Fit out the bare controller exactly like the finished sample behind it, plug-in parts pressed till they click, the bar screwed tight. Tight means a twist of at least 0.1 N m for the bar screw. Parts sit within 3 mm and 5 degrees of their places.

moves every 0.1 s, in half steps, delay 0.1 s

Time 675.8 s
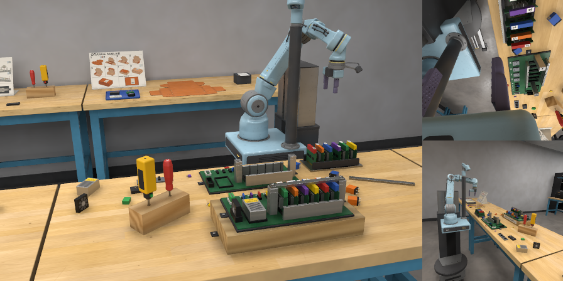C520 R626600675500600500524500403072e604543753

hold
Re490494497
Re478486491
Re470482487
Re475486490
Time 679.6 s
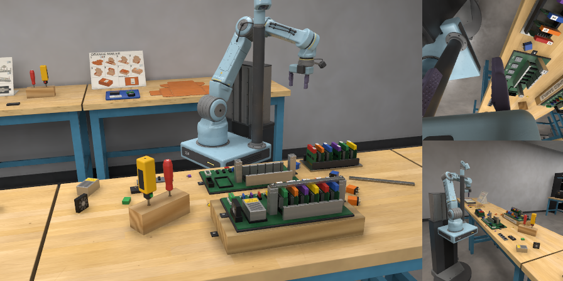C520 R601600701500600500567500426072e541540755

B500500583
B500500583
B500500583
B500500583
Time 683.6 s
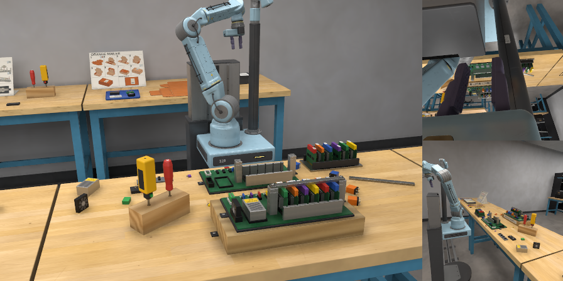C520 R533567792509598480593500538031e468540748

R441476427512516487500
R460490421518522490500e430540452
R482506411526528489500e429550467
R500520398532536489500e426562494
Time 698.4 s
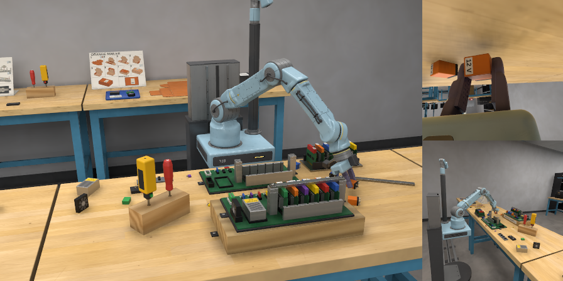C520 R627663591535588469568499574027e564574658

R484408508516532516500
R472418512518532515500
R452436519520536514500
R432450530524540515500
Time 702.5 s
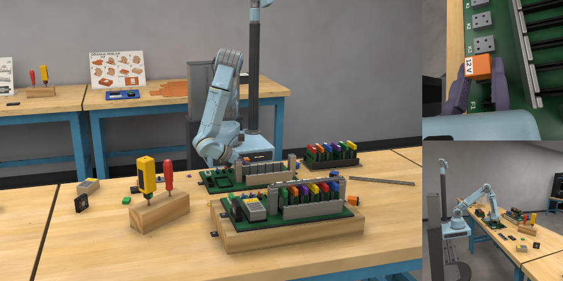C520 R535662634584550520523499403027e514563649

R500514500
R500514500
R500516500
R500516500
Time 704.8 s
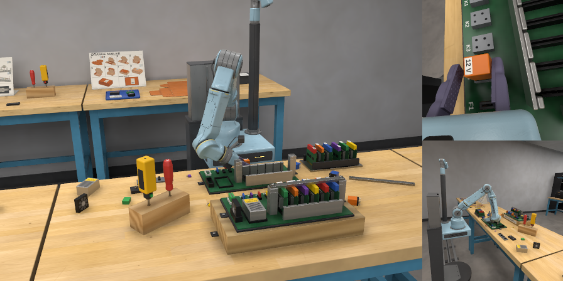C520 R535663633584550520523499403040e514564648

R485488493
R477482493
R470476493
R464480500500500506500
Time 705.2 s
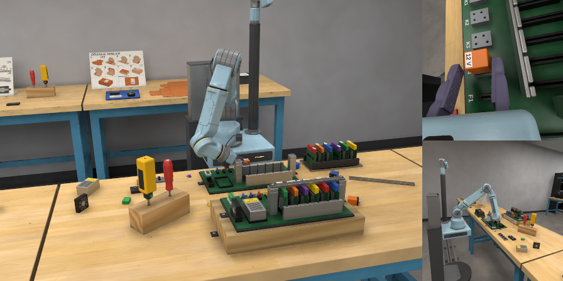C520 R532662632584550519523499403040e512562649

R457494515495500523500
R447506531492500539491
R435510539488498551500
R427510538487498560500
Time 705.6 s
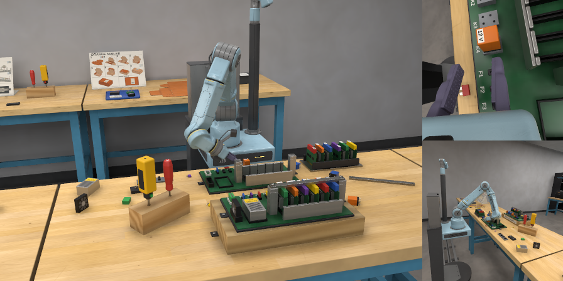C520 R524659634578560518523499403040e513557655

R426510532486498562500
R425510522486498562500
R427508509486498562500
R430506495486498562500
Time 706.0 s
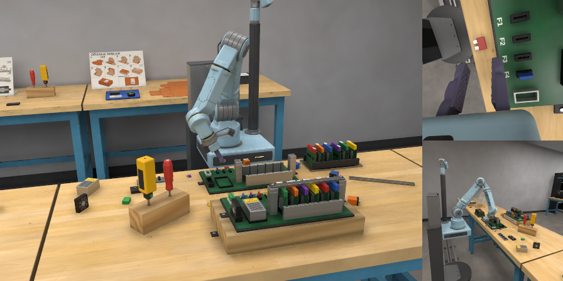C520 R508661641545588511525499403031e522548665

R434506481484498563500e572506513
R436504467484498563500
R441502457484498563500
R444500450483498561500
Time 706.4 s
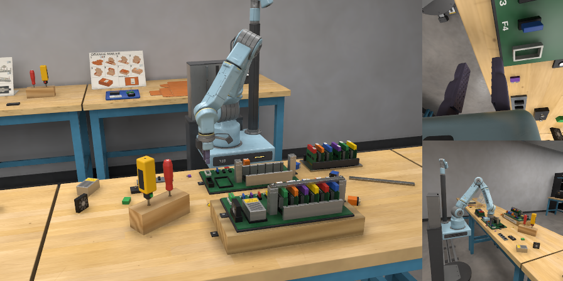C520 R493663639502600500526500404031e536549668

R452498449486498551500
R461498454487498543500
R472500463490500533500
R483500476493500523500
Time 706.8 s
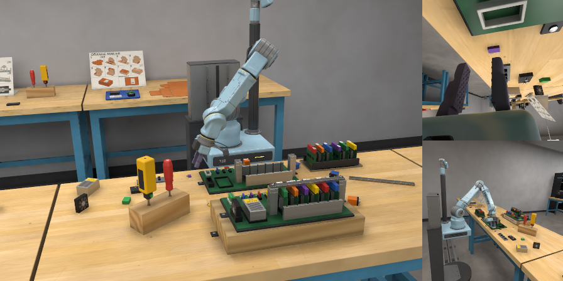C520 R481662628460591488528500404031e550558664

hold
R497500497
hold
hold
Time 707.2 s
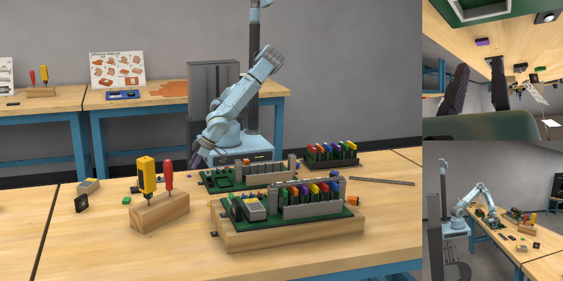C520 R478662625451586486528500404031e555563662

R497520499500508500500
R493538498500516500500
R490542497500512500500
R489534500
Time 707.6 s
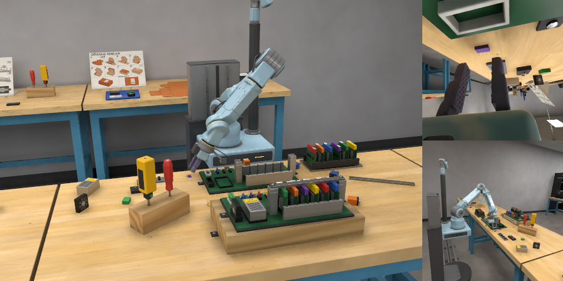C520 R478667624450586489522500402031e556567658

R490520501
R497508503
R500504500
hold
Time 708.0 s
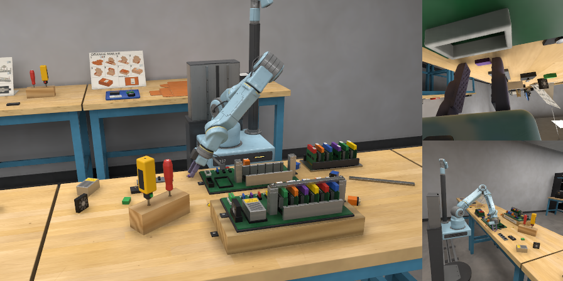C520 R476671624450586490520500402031e553569655

hold
hold
hold
R499500498500502500500
hold
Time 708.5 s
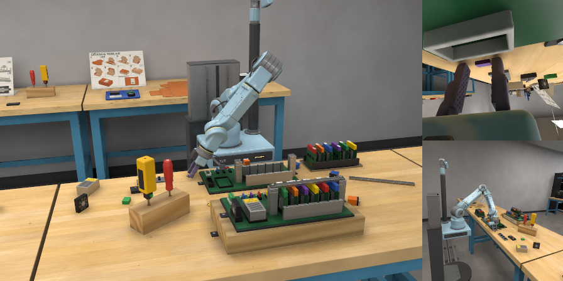C520 R476671624450586490520500402031e553569655

R500500500
R499502504
R499502504500500500469
hold
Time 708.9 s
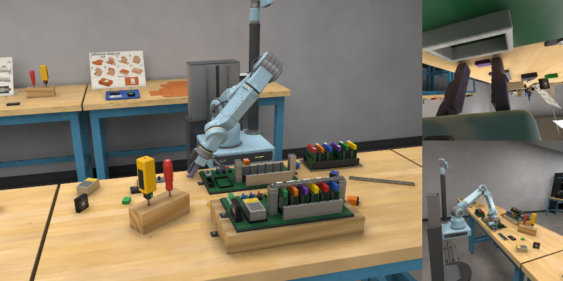C520 R476671625450586490520500402031e553569655

hold
hold
hold
hold
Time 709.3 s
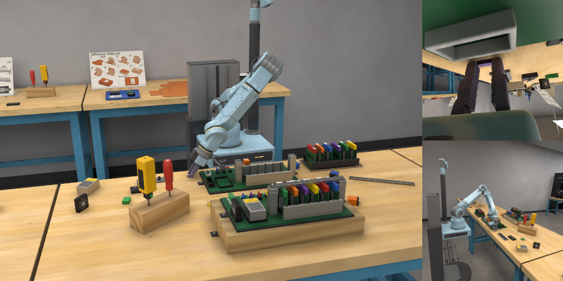C520 R476671625450586490520500402018e553569655

hold
hold
R504500501
R507496502
R509488501
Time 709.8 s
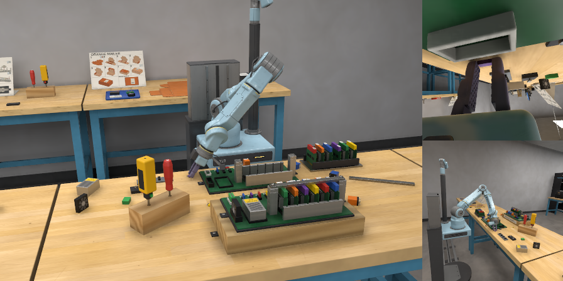C520 R476671625450586490520500402018e553569655

R507480502
R502470499
R494466496500504500500
R481478483500512500500
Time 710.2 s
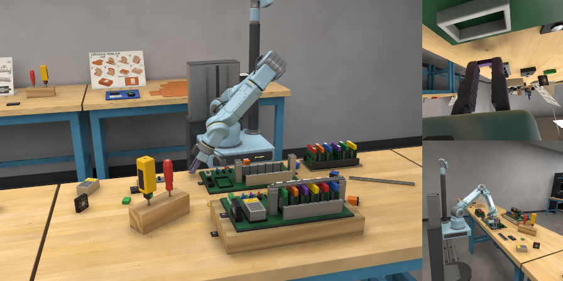C520 R477666625450586490519500402018e557568658

R470494468501520502500
R454506453501530502500
R444512441500538500500
R439514434499540498500
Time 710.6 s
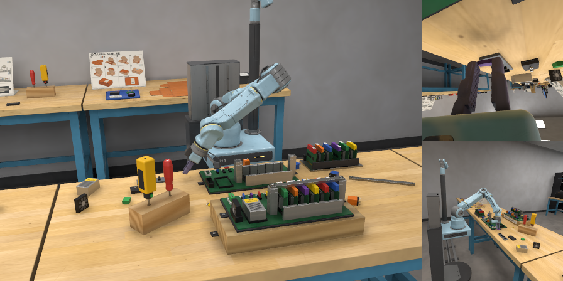C520 R471665619448586498504500400018e560579651

R440512436498540501500
R448512448498534501500
R460514459500528500500
R476518474500516500500
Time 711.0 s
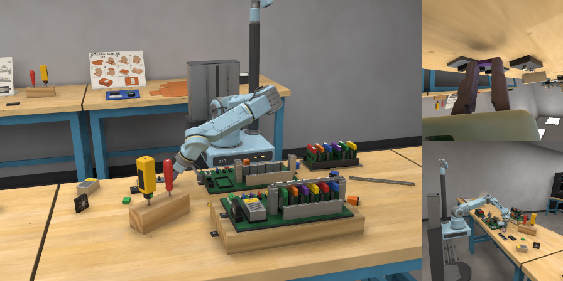C520 R458668604450586514473500404018e551597638

R490520489
R499514498
R500506500499500498513
hold
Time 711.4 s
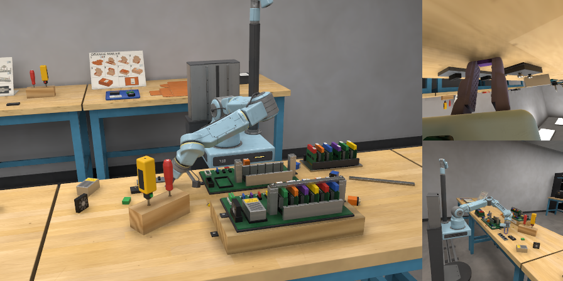C520 R455671602451586517468500405018e547603634

R500498500500500500500
hold
R500500500
hold
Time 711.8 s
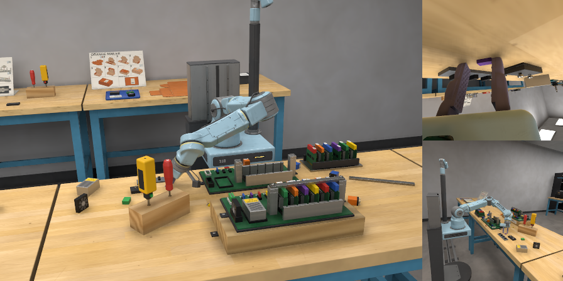C520 R456671602452586516468500405031e547602634

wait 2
R499496496
R499492492
R502486493
R504482499500498500500
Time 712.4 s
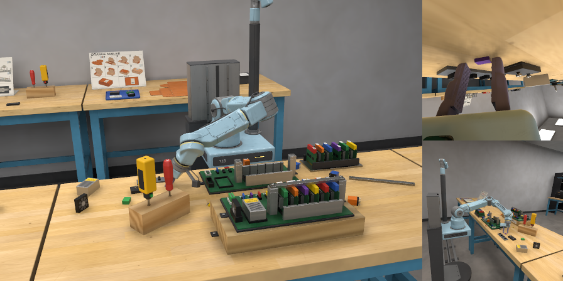C520 R455670601452586517468500405031e546602634

R506486498497484492500
R506496498497468484500
R506500498497456480500
R510502499500448475500e450416522
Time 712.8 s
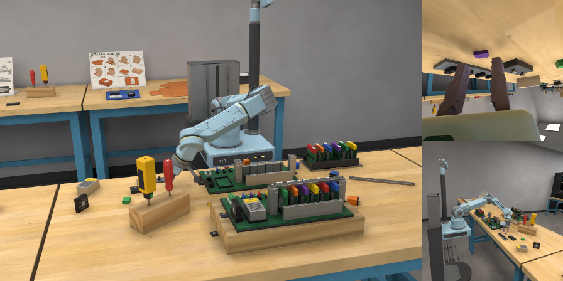C520 R456668601455589510480500402031e544594636

R510500499501444472500
R510500499503444473500
R511500500506444475500
R511500502508444474500
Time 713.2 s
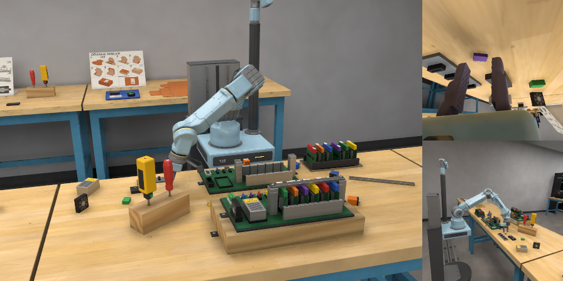C520 R458668600472596495520501402031e531577641

R510500503512446475500
R511498502515444476500
R512500504516444480500
R509498507519446481500
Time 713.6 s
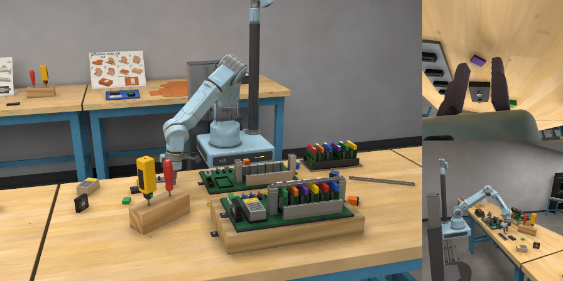C520 R461668601493600496560501420031e515568645

R508500506521446482500
R506498506522444484500
R507498508523444488500e481518488
R507498508524446490500e490522484
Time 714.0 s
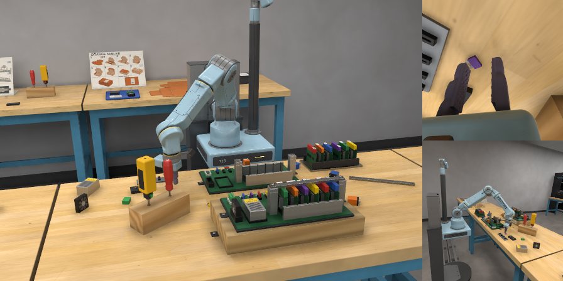C520 R463667602505599510587501452031e506569644

R506500506527444493500
R503498508526446495500
R503498508527446499500
R503496508528444501500
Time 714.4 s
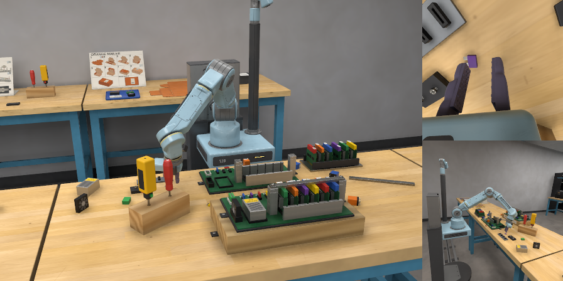C520 R464667604502595531600501492031e505573641

R502496506527444503500
R499496504525446506500
R499496504525446510500
R499494503525444512500
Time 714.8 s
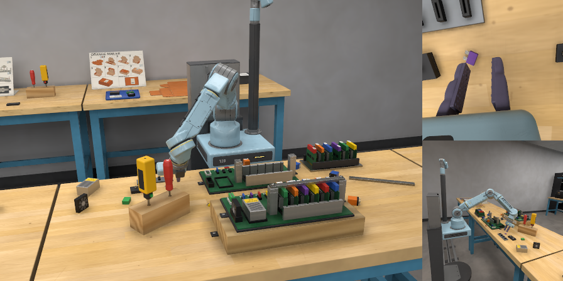C520 R464666605483587546594501533031e510577639

R499494503524444515500
R498496501520446516500
R497494499517446519500
R497494499515446520500
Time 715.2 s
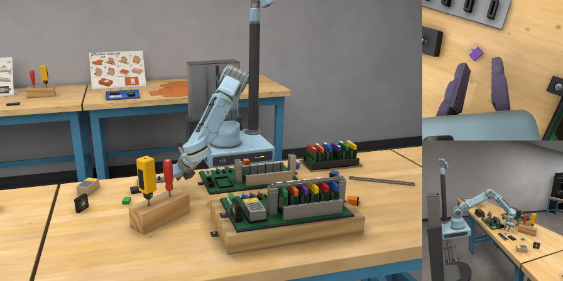C520 R464665606454575547572501569031e520578638

R499494498513452519500e563502510
R501496497510458518500
R501496497507468514500
R499496498505478509500
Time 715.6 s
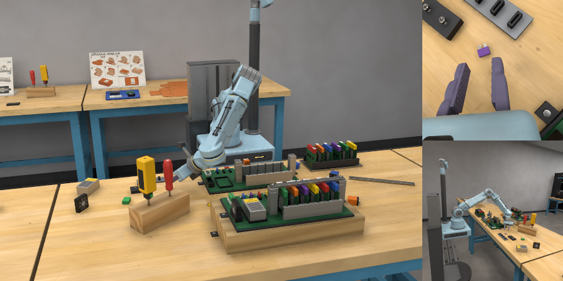C520 R464664605429563532542501591031e532578640

R499500498504488505500
R500500500
hold
hold
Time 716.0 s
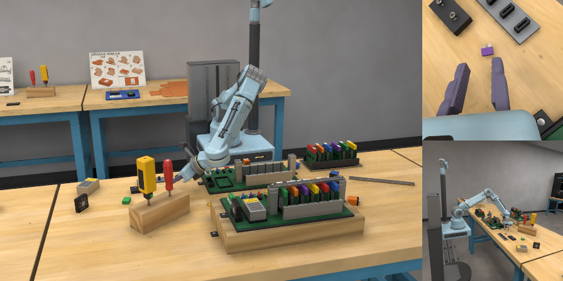C520 R464664605423559526532500595031e536579641

R491510503
R481520507
R476526510
R476526510500498500500
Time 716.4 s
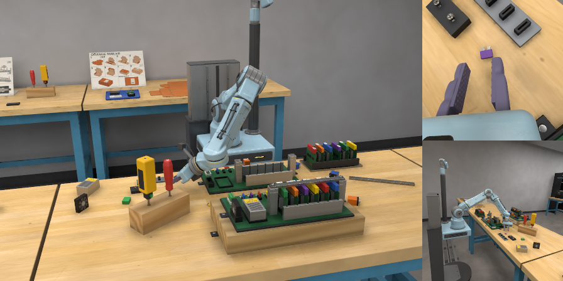C520 R461666606423559526532500595031e535580640

R477522508
R483516506
R490510501
R495506498
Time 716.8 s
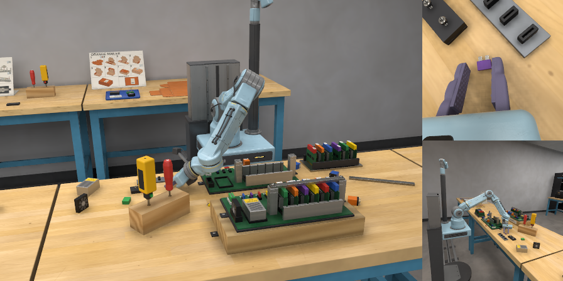C520 R457670607423559526531500595031e533583638

R499504496
hold
hold
R499502498
R499500498500500500490
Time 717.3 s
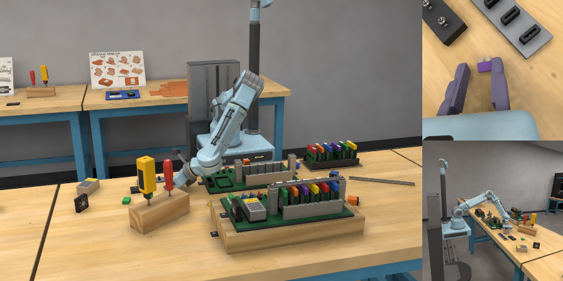C520 R456671607423558526531500595030e533583638

R499500498500500500470
hold
hold
hold
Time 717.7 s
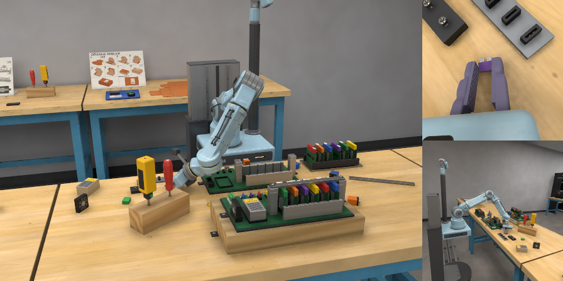C520 R456671607423558526531500595018e533583638

hold
hold
hold
R505480502498498494500
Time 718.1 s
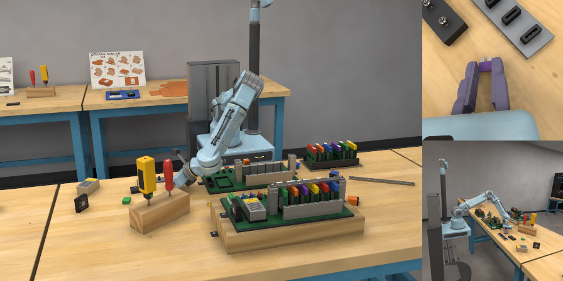C520 R456671607423558526531500595018e533583638

R513458506496496489500
R527442516493492475500
R543440521491486461500
R549450525488484453500
